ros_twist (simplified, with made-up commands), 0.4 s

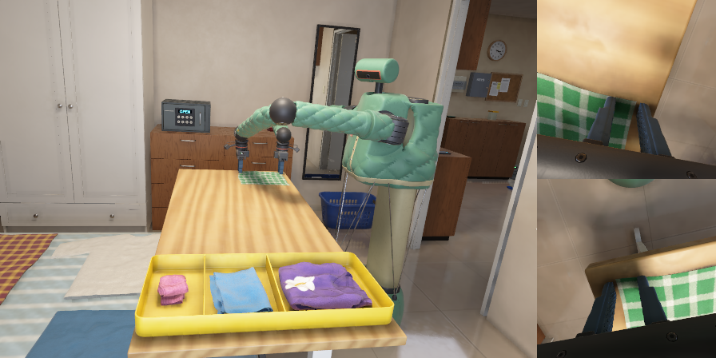R 517 -144 13, 0 0 -100, -2 100 0, 28. L 748 -148 13, 0 0 -100, 2 -100 0, 28. Base. Camera 916 1843 546, -16 -95 -28, -99 15 7

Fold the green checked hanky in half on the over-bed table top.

right_twist: {linear: {x: -0.002, y: 0.005, z: -0.002}, angular: {x: 0.00, y: 0.00, z: 0.00}}
right_gripper: {position: 0.025}
left_twist: {linear: {x: -0.002, y: 0.003, z: -0.002}, angular: {x: 0.01, y: 0.00, z: 0.00}}
left_gripper: {position: 0.026}
cmd_vel: {linear: {x: 0.000, y: 0.000}, angular: {z: 0.000}}
